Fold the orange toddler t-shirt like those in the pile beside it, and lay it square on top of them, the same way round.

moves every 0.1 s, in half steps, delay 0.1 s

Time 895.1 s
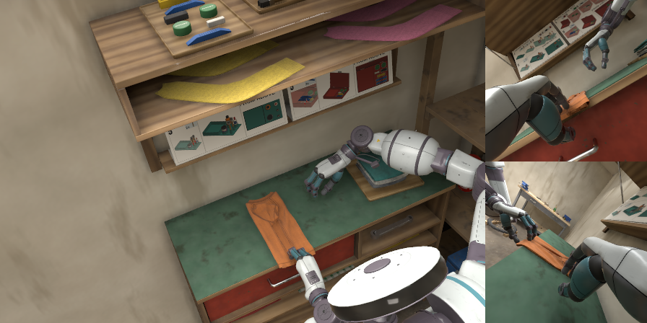C542 R528817551464593490415463463022t522536654i530579655m506579654e655773500 L502840490469565570526576441043t521474653i530411654m506410655e442874373

L496496505509500503500t501489498i500506499m500504499
L496498505511500505500t500499500i500501500m500502500
L496498505512500506500t500497500i500503500m500505500
L497498507513500505500t500500501i500502501
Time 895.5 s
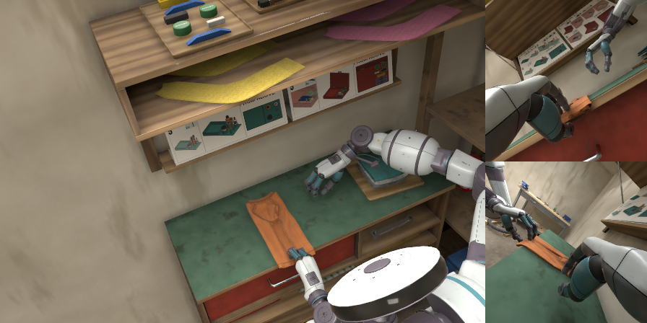C542 R528817551464593490415463463022t522536654i530579655m506579654e655773500 L502839491467558574523581446031t522466653i530416654m506415654e441873371

L496500508513500505500t500498500i500501500m500501500
L497500507513500505500t501484496i500509498m500505498
L496502505513500505500t500499500i500502500m500501500e488494494
L496502505511500505500t500494498i500505499m500503499
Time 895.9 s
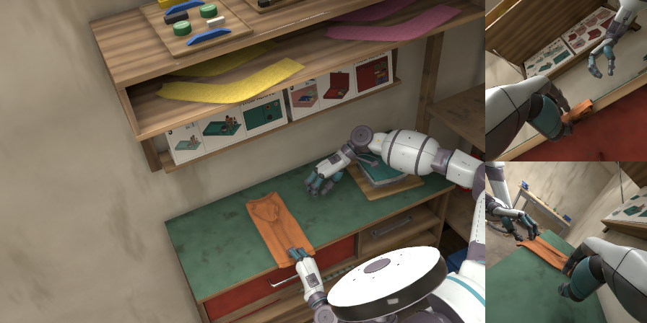C542 R528817551464593490415463463022t522536654i530579655m506579654e655773500 L501838493465549580520587455019t522459652i530421653m506419654e440873369

L496502505511500505500t500496499i500504499m500502500
L499502506511502505500t500496499i500503499
L499502506508502504500t500500501i500500501m500501500
Lt500503501
